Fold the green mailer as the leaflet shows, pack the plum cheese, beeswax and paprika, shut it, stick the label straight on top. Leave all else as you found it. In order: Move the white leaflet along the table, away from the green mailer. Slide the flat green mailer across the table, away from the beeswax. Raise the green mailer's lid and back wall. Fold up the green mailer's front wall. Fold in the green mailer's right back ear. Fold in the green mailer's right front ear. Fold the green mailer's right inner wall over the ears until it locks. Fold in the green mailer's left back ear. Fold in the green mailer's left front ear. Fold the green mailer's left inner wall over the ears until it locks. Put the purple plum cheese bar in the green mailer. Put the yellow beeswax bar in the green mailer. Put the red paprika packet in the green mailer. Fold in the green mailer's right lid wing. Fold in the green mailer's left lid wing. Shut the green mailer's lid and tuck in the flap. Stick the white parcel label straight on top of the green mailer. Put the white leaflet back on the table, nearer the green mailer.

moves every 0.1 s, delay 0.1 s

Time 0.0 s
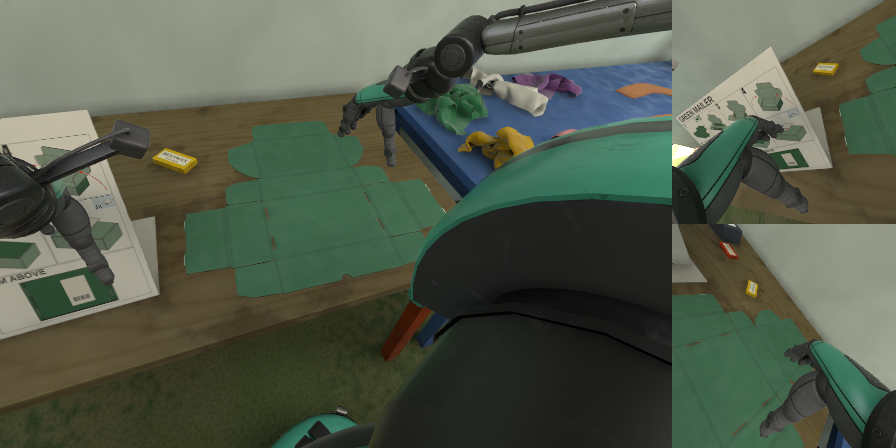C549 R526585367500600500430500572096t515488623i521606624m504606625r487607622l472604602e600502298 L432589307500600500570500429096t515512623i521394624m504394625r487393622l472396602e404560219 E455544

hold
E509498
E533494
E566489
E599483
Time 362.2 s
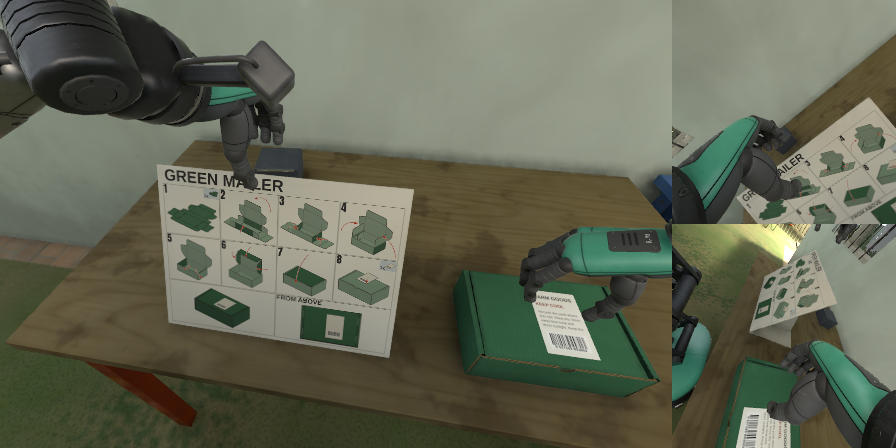C545 R580596302500600500412500547055t515512624i521582625m504581625r488582621l473585609e631548215 L481556330506597523476524406060t515491624i521416625m504416625r487415622l472413609e397552278 E500540

hold
hold
hold
hold
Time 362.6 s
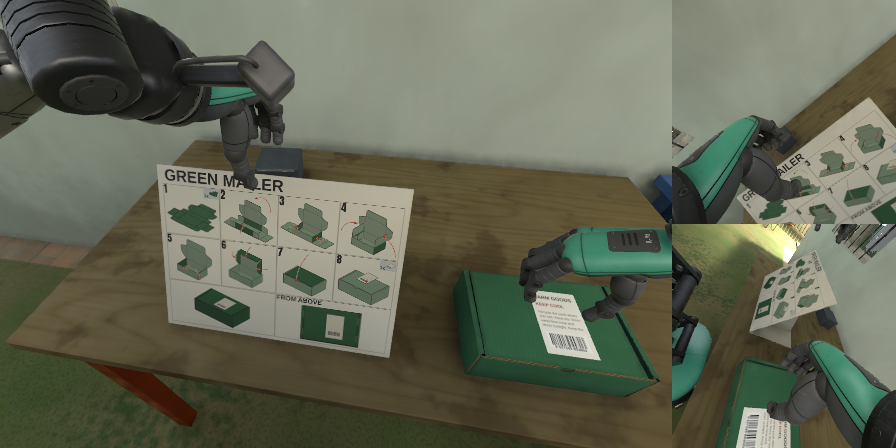C545 R580596302500600500412500547055t515512624i521582625m504581625r488582621l473585609e631548215 L481556330506597523476524406060t515491624i521416625m504416625r487415622l472413609e397552278 E500540

done
